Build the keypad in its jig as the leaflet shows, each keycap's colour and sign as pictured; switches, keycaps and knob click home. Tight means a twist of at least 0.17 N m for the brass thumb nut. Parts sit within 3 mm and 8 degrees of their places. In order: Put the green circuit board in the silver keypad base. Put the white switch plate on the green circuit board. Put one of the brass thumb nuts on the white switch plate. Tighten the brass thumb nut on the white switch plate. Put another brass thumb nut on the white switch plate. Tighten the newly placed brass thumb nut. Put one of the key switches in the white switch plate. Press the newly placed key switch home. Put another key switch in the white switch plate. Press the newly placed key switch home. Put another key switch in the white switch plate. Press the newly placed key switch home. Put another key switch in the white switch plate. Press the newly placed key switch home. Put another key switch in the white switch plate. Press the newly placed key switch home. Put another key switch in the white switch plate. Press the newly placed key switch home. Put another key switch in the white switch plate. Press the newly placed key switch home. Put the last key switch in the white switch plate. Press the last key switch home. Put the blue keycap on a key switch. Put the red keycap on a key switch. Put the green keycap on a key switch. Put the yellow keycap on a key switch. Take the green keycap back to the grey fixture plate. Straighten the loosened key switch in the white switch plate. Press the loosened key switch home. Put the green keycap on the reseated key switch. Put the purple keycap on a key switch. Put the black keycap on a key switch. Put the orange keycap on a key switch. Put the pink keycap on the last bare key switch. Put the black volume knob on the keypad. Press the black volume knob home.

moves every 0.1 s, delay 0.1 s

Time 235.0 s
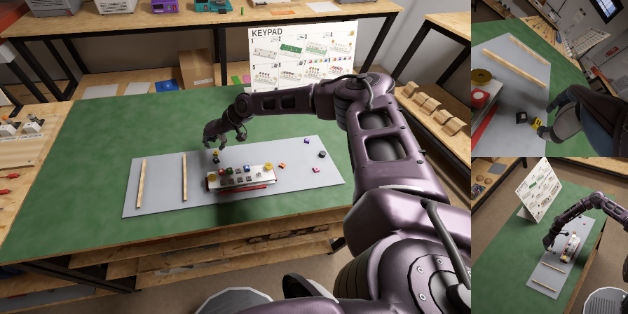C552 R482629363495600500401495515016t512520604i513559605m505536562r491534555l482533550e556558326 E476552

hold
hold
hold
R499505500
R499511500
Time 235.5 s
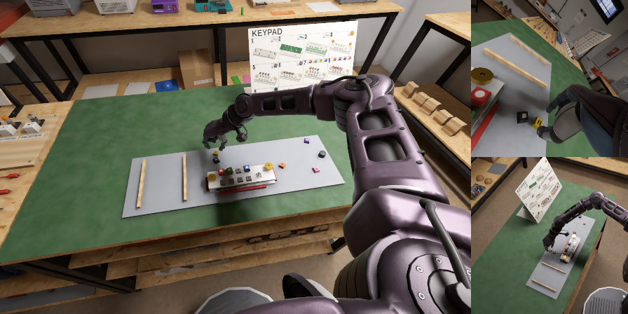C552 R482629363495600500401495514016t512520604i513559605m505536562r491534555l482533550e556558326 E476552

R499513499
R499511498
R499506499
hold
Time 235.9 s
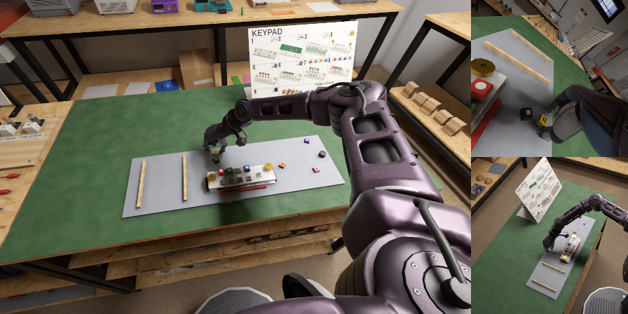C552 R482634363495600500401495514016t512520604i513559605m505536562r491534555l482533550e555561326 E476552

hold
Rt500505500i500495500
hold
hold
Rt500506500i500495500
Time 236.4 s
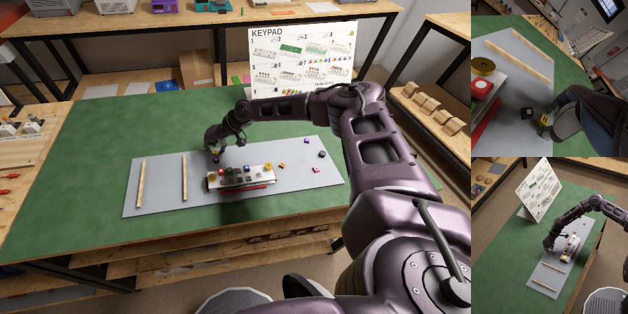C552 R482634363495600500401495514013t513521605i513556605m505536562r491534555l482533550e555562326 E476552

Rt500506500i500495500
Rt500506500i500495500
Rt500508499i500495500
R499501499t500509499i500494500
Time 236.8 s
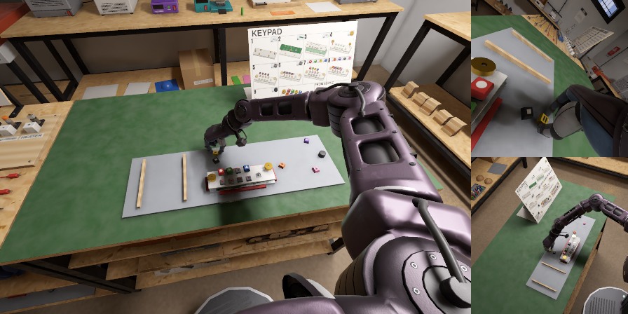C552 R482634363495600500401495514008t513523605i513551606m505536562r491534555l482533550e555562326 E476552

Rt500506498i500497499
Rt501510497i502493497m500500499r500500498l501500499
Rt501511496i502492496m500500497l501500498
Rt501512497i501491497r500500497
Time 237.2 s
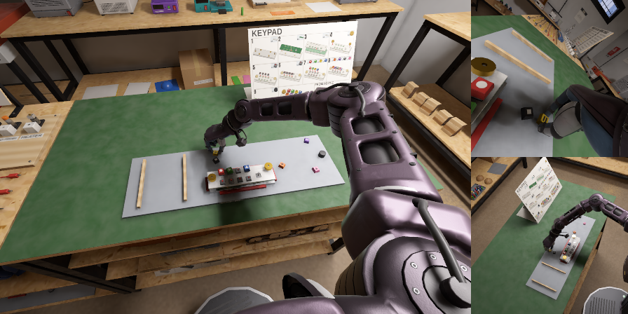C552 R482634363495600500401495514006t512525605i513550606m505536562r491534555l482533549e555562326 E476552

Rm500500497l500500498e503507498
R499499498500501500500m500500497r500500498l500500498
R502490496500505500500
R505481493501510500500m500500497r500500498l500500498e515481498
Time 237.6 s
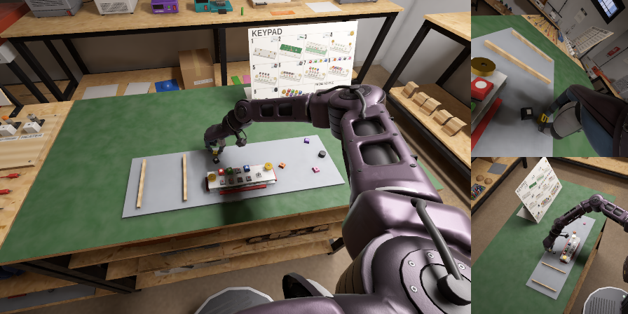C552 R482634363495600500401495515005t512526605i513550606m505537558r492534552l482533547e555563326 E476552

R508481490501515500500e517474497
R510487487500518500500e512469498
R510491486500519500500m500501498r500501498l500501499e507467498
R510492485499519500500e510477496
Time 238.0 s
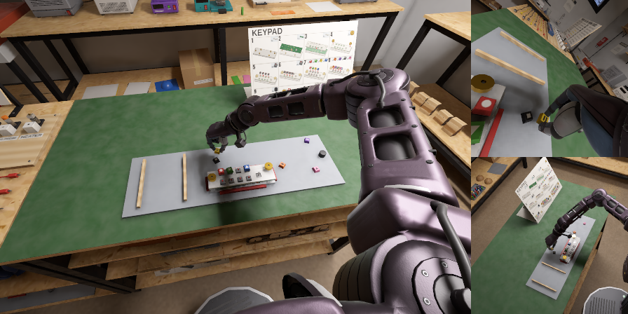C552 R485628360496600502405495532005t512526605i513550606m505537555r492534550l482533545e560553325 E476552

R510492484499520500500
R515492479499529500500
R521490475500540500500
R524488472501547500500r500501499
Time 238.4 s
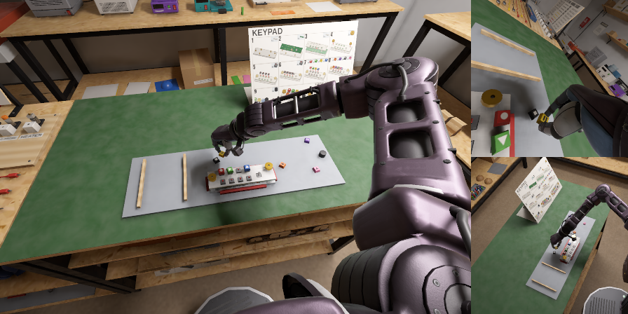C552 R490625353497600502419496558005t512526605i513550606m505538554r492534549l482534544e568551322 E476552

R524489471502548500500e508511495
R521495473501543500500
R515503481501531500500
R509508488500519499500
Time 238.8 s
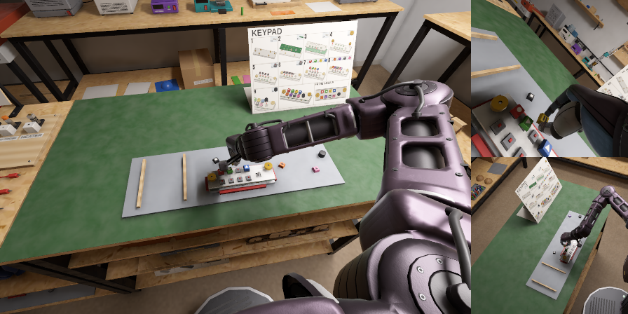C552 R499621343498600505467494594005t512526605i513550606m505538554r492535548l482534544e573557319 E476552

R503507494
R500503498
hold
hold
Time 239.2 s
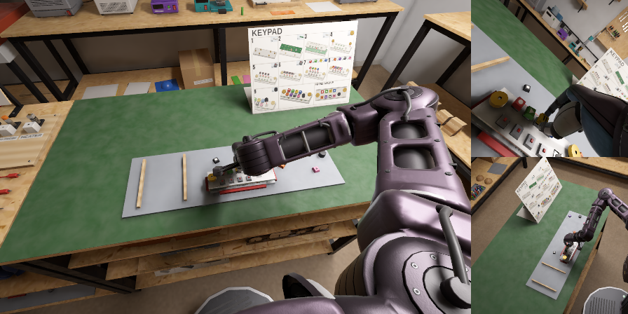C552 R502623340499600506483494598005t512526605i513550606m505538554r492535548l482534544e571560320 E476552

R500501499
R500503499
R500504499
R499503499
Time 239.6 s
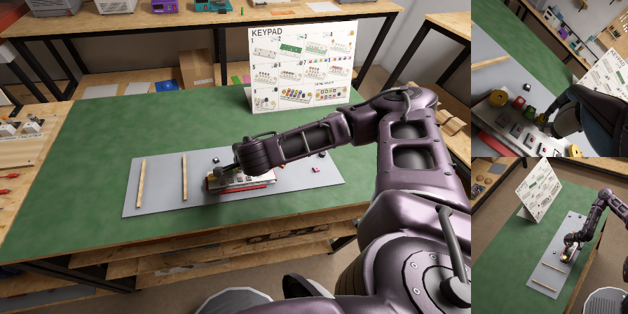C552 R502624340499600505483495598005t512526605i513550606m505538554r492535548l482534544e571560320 E476552

R499502499
R499502499
hold
hold
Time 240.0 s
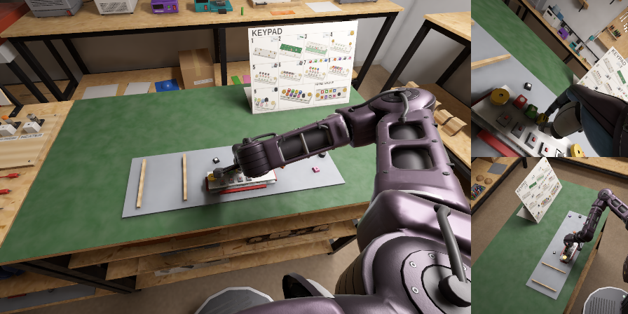C552 R502625340499600505483495598005t512526605i513550606m505538554r492535548l482534544e571561320 E476552

hold
R499501499t502514496i503485495
R500502499t503521493i504479491l500500499
R500505500l500501499
R501507500t503521492m500500499r500501499
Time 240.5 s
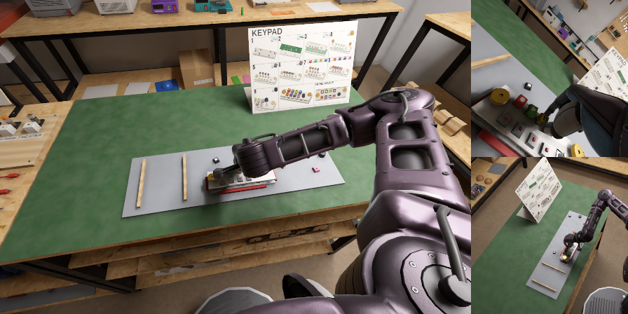C552 R502625340499600506483494598005t512526605i514549606m505538554r492535548l482534544e571561320 E476552

R501509499
R502510500
R501510500
R501508500
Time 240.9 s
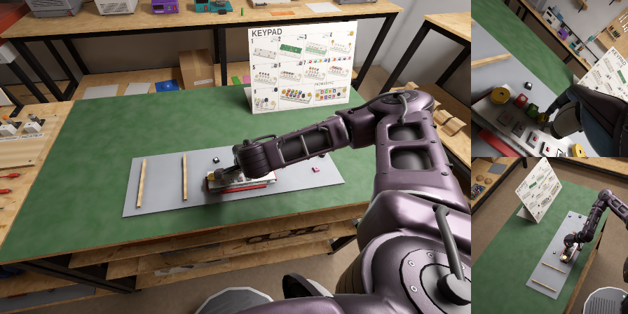C552 R502626341499600506483494598004t513527605i513550606m505538553r492536547l482535543e571561320 E476552

R500504499t502522492
R500500499
R499498499
R499496499
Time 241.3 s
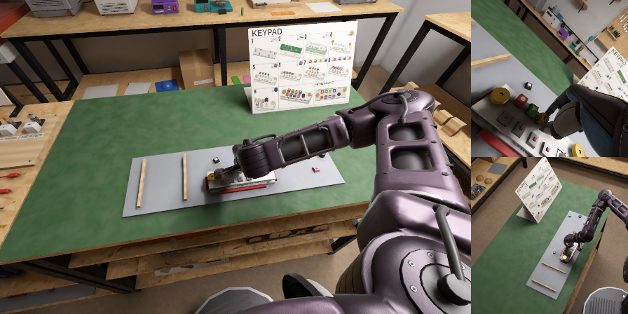C552 R502626341499600506483494598004t513527605i513550606m505538553r492536547l482535543e571561320 E476552

hold
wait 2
R499499499t501511497i502489497
Rt501500500i500499500
R500497499t500498500i500502500
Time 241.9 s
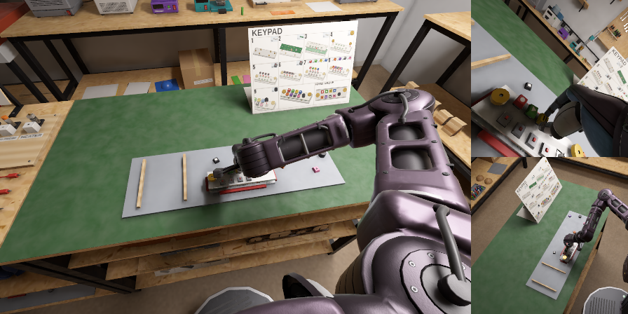C552 R502625340499600505483495598005t512526605i513550606m505538553r492536547l482535543e571561320 E476552

R500495499t500496499i499504499
R499493499t500494499i499507499m500500502r500500501l500500501
R498492499500498500500t500496500m500500503r500500503l501498503
R493493499500490500500t500498500i500504500m500499504r500498505l500499503e503492499
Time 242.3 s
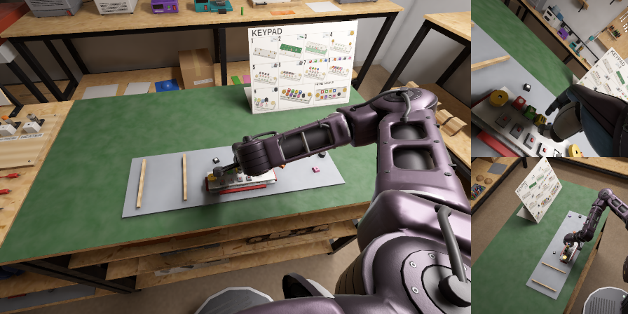C552 R502623340499600505483495598012t512522604i513555605m505538554r492536548l481535544e571560320 E476552

R487496498500483500500m500499506r500499503l501498504
R483499497500486500500t500501500r500498503l500499503
R483502496500493500500m500501503r500499503l500499503
R488504497m500500502
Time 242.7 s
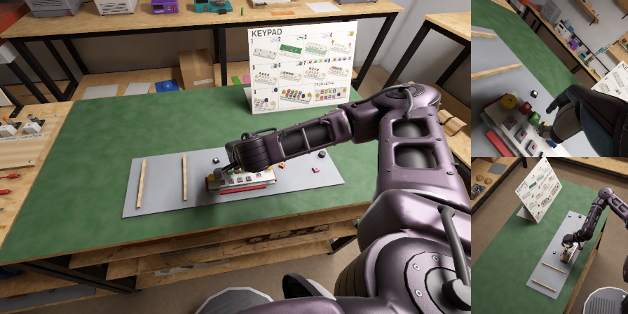C552 R497623340498600505467495594014t512521604i513558605m505536560r492534552l482533548e571559320 E476552

R494507498m500500502
R499508499r500500501
R500508499r500500501l501500501
R500505499
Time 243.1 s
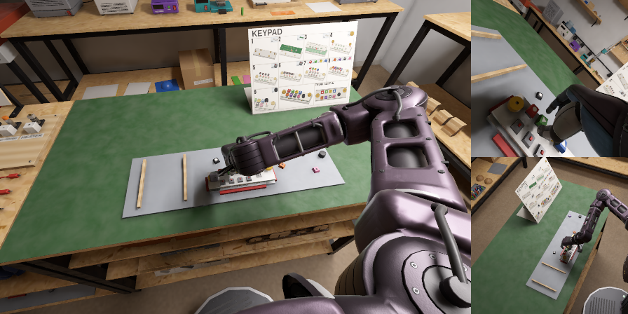C552 R495625339498600505466495594013t513521604i513558605m505536562r492534555l482533549e568560321 E476552

hold
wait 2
Rt500505500i500495500
R499500499
R499500498t500505500i500495500
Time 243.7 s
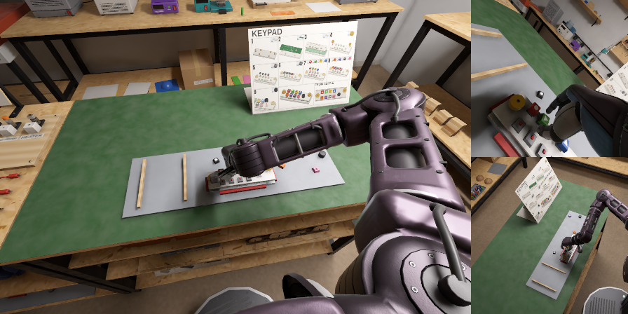C552 R495626339498600505466495594012t513522604i513557605m505537562r492534555l482533550e568561321 E476552

Rt500499500i500495500
Rt500499500i500495500
Rt500502500i500499500
Rt501509498i501493497r500500499l500500499
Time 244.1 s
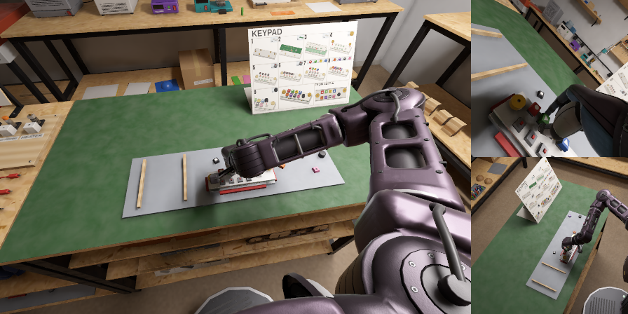C552 R495626339498600505466495594008t512524605i513551606m505537562r492534555l482533550e568561321 E476552

Rt502516495i503487494m500500497r500500497l500500498
Rt502519494i503483493
Rl501500498
Rm500500497r500500498l501500498
Rr500500498
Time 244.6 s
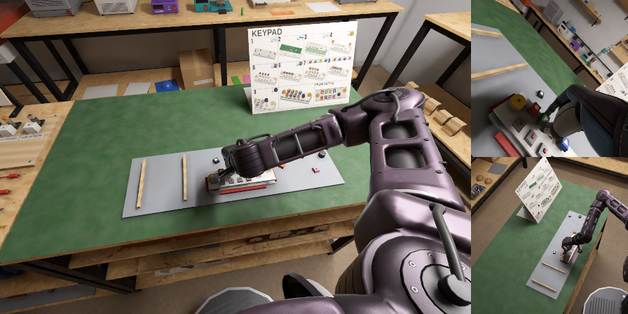C552 R495626339498600505466495594004t513527604i513550605m506537559r492534553l482533548e568561321 E476552

R499500500500502500500m500500497r500500498l500500498
R499500500500506500500
R499500499500509500500t502517494m500500497r500500498l500500498e492499504
R499500499500510500500
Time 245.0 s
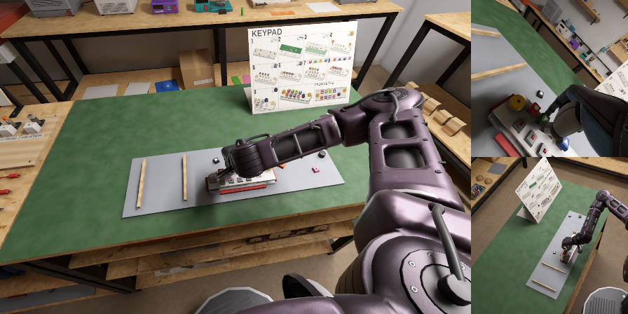C552 R495626339498600505469495595004t512527604i513550605m506537556r492534551l483533546e567562322 E476552

R499500499500510500500e489497505
R499500499500509500500m500501498r500501498l500501499
R500499500500506500500e492496503
R500500499500503500500
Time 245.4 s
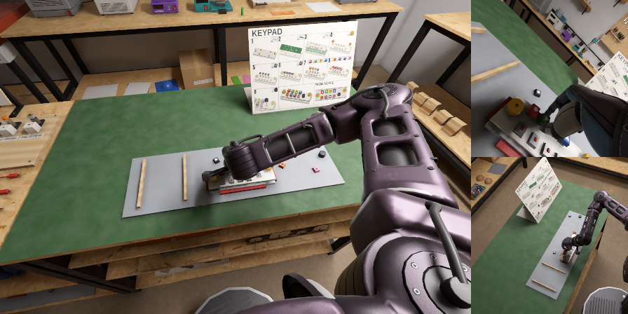C552 R495626339499600505482495598004t511527604i513550605m506537554r492534549l482533545e564561323 E476552

hold
Rt505517494r499501499l500501499
hold
Rt506520492i504481492
Rt507529486i506473486r500501500
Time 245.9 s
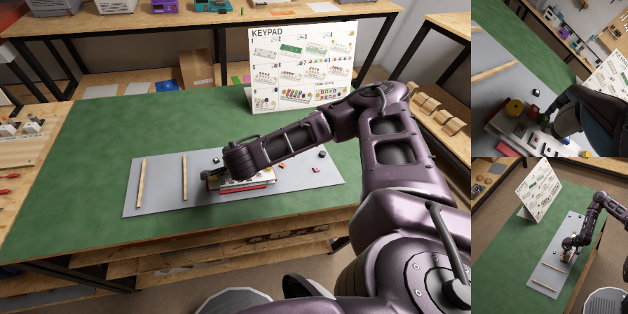C552 R495626339499600505484495599004t511527604i513550605m506538553r492535547l482535543e563560324 E476552

R499500499500501500500t507530485i506472485
R499500499500504500500t507530485i506471484e491491504
R499500499500508500500e482480508
R499500499500510500500e476475509
